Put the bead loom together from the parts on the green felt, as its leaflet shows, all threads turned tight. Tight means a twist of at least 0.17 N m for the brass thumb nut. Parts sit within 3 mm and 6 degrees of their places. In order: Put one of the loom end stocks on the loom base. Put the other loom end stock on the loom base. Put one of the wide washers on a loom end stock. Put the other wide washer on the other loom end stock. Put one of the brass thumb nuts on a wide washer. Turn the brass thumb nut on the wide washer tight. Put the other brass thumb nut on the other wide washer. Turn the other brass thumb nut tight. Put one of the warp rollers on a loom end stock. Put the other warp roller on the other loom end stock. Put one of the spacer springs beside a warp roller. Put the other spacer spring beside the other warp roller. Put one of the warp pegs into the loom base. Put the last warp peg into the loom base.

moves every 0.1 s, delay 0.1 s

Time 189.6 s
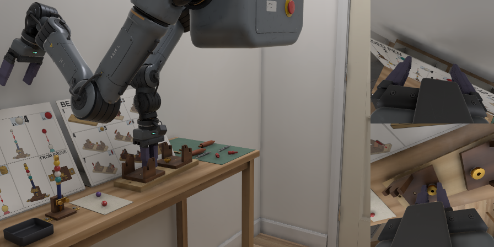C512 R468606597500600500571500571022e499483639 L372532575449585513538509592094e446537510

R500501500500546500500
R500501500500554500500
R500501500499554500500
R500501500500554500500
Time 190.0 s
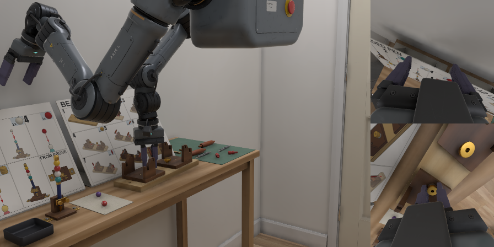C512 R468606597500600500599500513022e502488642 L372532575449585513538509592094e446537510

R500501500500554500500
R500501500500554500500
R500501500500554500500
R500501500500554501500
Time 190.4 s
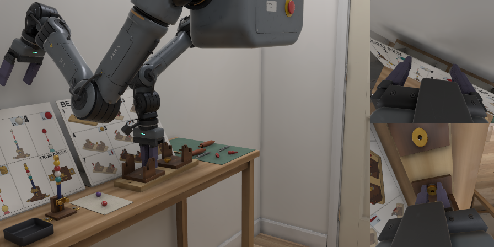C512 R468606597500600500577500436022e507496645 L372532574449585513538509592094e446537510

R500501499500554501500
R500501499500555500500
R500501499500554500500
R500501499500554500500
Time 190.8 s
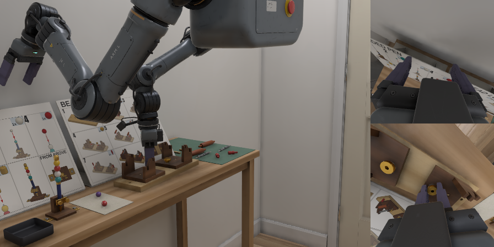C512 R468606597500600500494500400022e514506646 L372532575449585513538509592094e446537510

R500501499500554500500
R500501499500554500500
R500501499500554500500e502506498
R499501499500554500500
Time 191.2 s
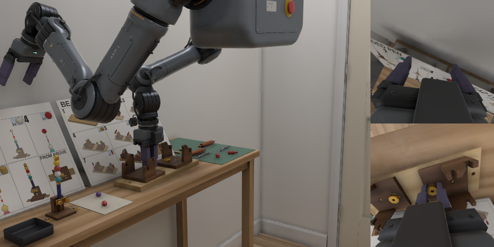C512 R468606597500600500430500429022e517512645 L372532575449585513538509592094e446537510

R499501499500554500500e500501499
R499501499500554500500e499499500
R499501499500554500500e499499500
R499501499500554500500e499499500
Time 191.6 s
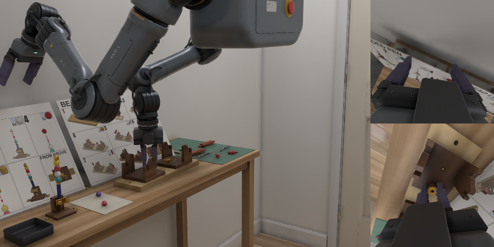C512 R468606597500600500400500504022e517512645 L372532575449585513538509592094e446537510

R499501499500554500500e500500500
R499501500500554500500e499499500
R499501500500554500500e500500500
R499501500500554500500e500500500
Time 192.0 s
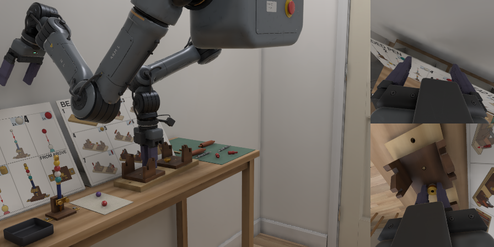C512 R468606597500600500435500576022e517512645 L372532575449585513538509592094e446538510

R499501500500554500500e501503499
R499501500501554500500e501502499
R499500500501554500500
R499500500500554500500e507510497
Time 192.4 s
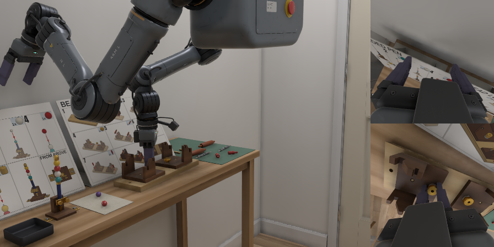C512 R468606597501600500511500599022e517512645 L372532575449585513538509592094e446538510

R500500500500550501510
R500500500500531501509
R500500500500511500500
hold
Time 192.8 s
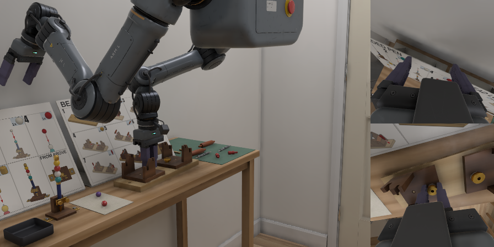C512 R468606597500600500565500576029e520517644 L372532574449585513538509592094e446537510

R500500499500496500500
R500501499500477500500
R500500500500457500500
R499500500500448500500e491485505
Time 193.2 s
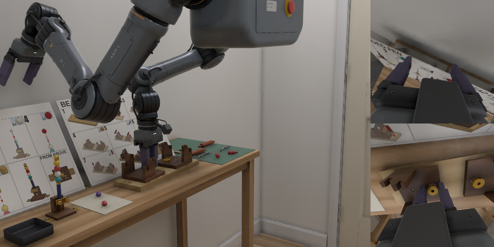C512 R468607597500600500545500589031e520516644 L372532574449585513538509592094e446537510

R499500500500447500500
R500500500500447500500
R501499499500447500500e490484502
R500500500500447499500
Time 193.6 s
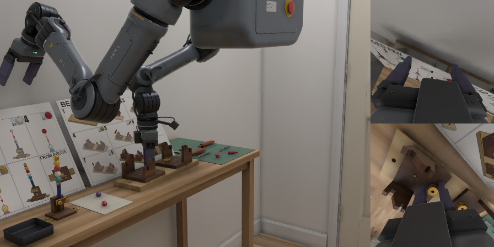C512 R468606597500600501457499590031e515508645 L372532574449585513538509592094e446537510

R499500500500447499500
R500500500499447500500
R501499500499447500500e490482500
R501500500500447500500
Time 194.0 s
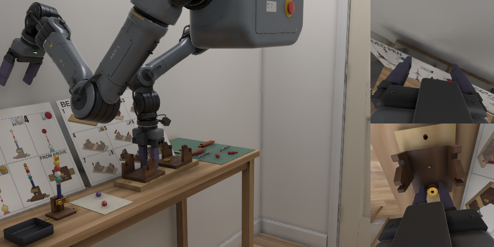C512 R468606597500600500405500531031e510501645 L372532575449585513538509592094e446537510

R500500499500447500500
R500500500500447500500e488481496
R500499500500447500500
R500499500500447500500
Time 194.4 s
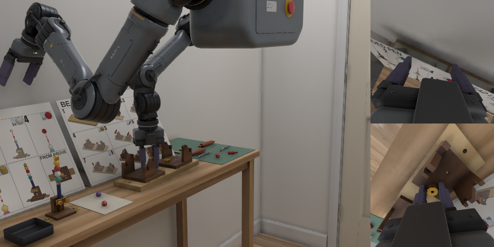C512 R468606597500600500412500452031e505493643 L372532575449585513538509592094e446538510

R500500500500447500500e493488496
R500500501500447500500e497495498
R500500500500447500500e500499500
R500500500500447500500e501501501
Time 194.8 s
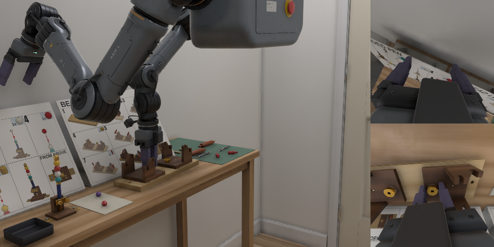C512 R468606597500600500475500403031e503490642 L372532575449585513538509592094e446537510

R500500500500447500500e499500499
R500500500500447500500e499497500
R500500500500447500500e500500500
R501500501500447499500e501501501
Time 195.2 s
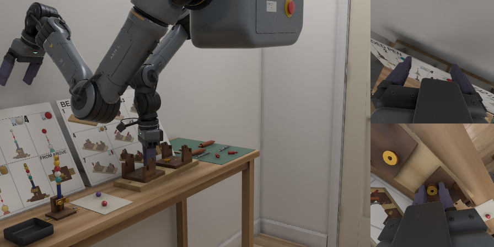C512 R468606597500600501553501415031e503489642 L372532575449585513538509592094e446537510

R500500501500447499500e501501501
R499500500500447500500e500500500
R500500500500447500500e501501501
R500500500500447500500
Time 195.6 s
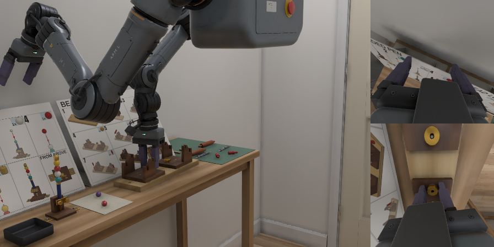C512 R468606597500600501596500470031e503490642 L372532575449585513538509592094e446537510

R500500500500447499500
R499500500500447499500
R500500499499451500500
R501500500499469500500
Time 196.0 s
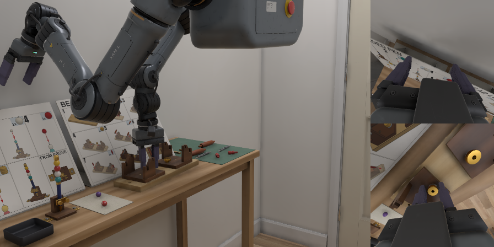C512 R468607597500600500588500548031e499485639 L372532574449585513538509592094e446538510

hold
hold
R499500500500500500469
R500500500
hold
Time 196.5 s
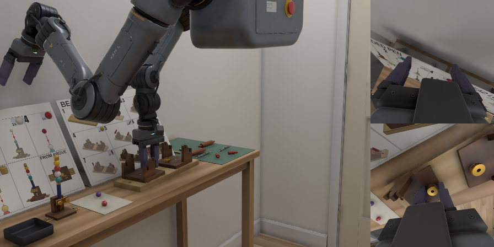C512 R468606597500600500577500563031e498482638 L372532575449585513538509592094e446538510

hold
hold
hold
hold
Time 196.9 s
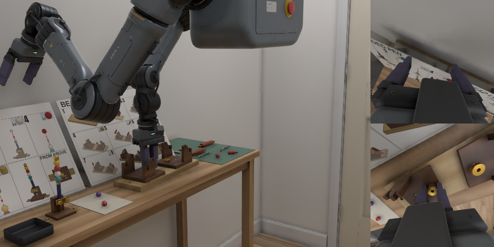C512 R468606597500600500577500563023e498482638 L372532575449585513538509592094e446538510

hold
R500500500500523500500
R500500500500546500500
R500500500500552500500
R500500500500552500500
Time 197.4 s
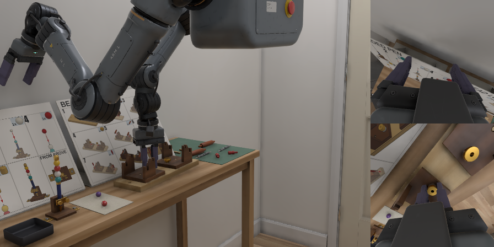C512 R468606597500600500597500524023e500485640 L372532575449585513538509592094e446538510

R500500500500553500500
R500500500500553500500
R500500500500553500500
R500500499500553500500
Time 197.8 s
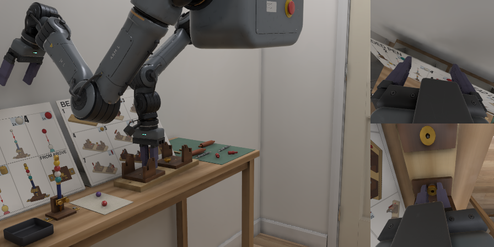C512 R468607597500600500584500446023e505493644 L372532574449585513538509592094e446538510

R500500499500553500500
R500500499500553500500
R500500499500553500500
R500500499500553500500
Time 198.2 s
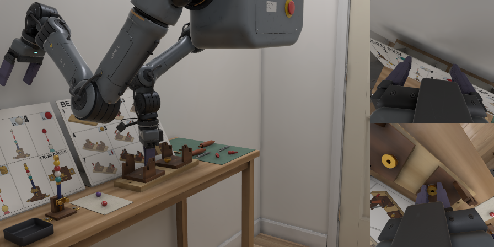C512 R469607597500600500519500402023e511501646 L372532575449585513538509592094e446538510

R499500499500553500500
R499500499500553500500
R499500499500553500500
R499500499500553500500
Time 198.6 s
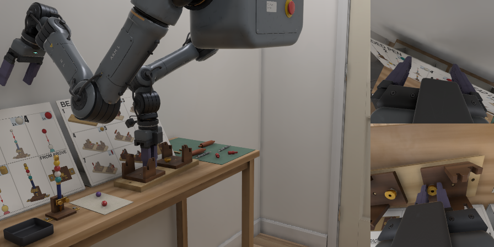C512 R469607597500600500442500419023e515509645 L372532575449585513538509592094e446538510

R499500499500553500500e503505499
R499500499500553500500e500500500
R499500499501553500500e500499500
R499500500501553500500e499498500
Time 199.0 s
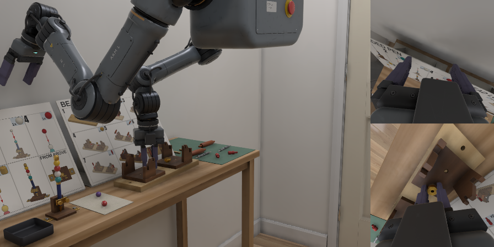C512 R468607597500600500401500487023e517512645 L372532575449585513538509592094e446538510

R499500500500553500500e500500500
R499500500500554500500e501501500
R499500500500554500500e501502500
R499500500500553500500e499499500
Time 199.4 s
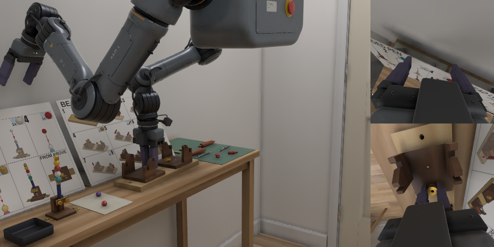C512 R468607597500600500422500563023e517512645 L372532575449585513538509592094e446537510

R499500500500553500500e500499500
R499500500500553500500e500499500
R499500500500553500500e501502500
R499500500501553500500e501502500
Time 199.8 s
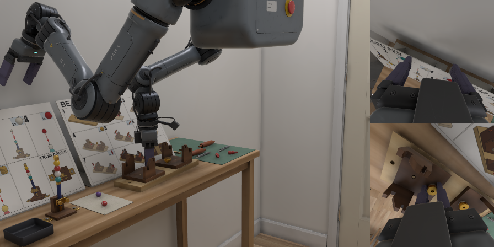C512 R468607597500600500492500600023e517512645 L372532575449585513538509592094e446537510

R499500500501553500500
R499500500500550501510e506509498
R499500500500531501508
R500500500500510500500
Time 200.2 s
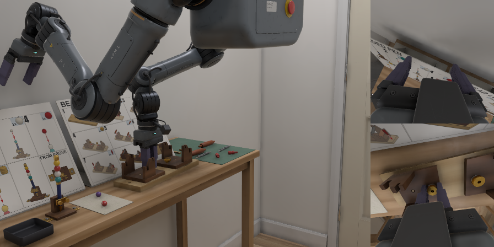C512 R468607597500600500562500578023e519515644 L372532574449585513538509592094e446537510

hold
R500500500500496500500
R500500500500477500500
R500500500500457500500
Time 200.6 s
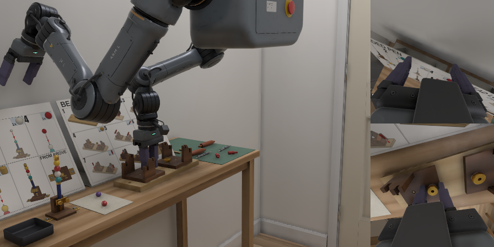C512 R468607597500600500559500581031e519515644 L372532575449585513538509592094e446537510

R500500500500447500500
R500500500500446500500e490484503
R500500500500446500500
R500500500500445500500
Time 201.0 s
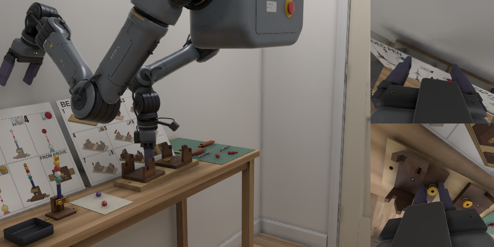C512 R468607597500600500484500599031e516510645 L372532574449585513538509592094e446538510

R500500499500445500500e489483500
R500499499500446500500
R500499500500446500500
R501500500500446500500e489482498
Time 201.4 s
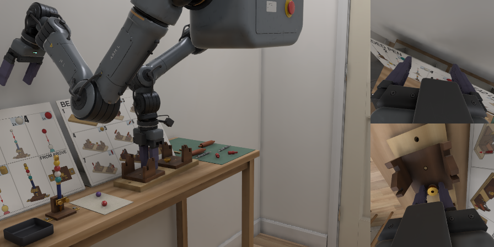C512 R468607597500600500411500546031e510501645 L372532575449585513538509592094e446537510

R500500500500446500500
R500500500500446500500
R501500500500445499500
R501500501500445499500e487479493
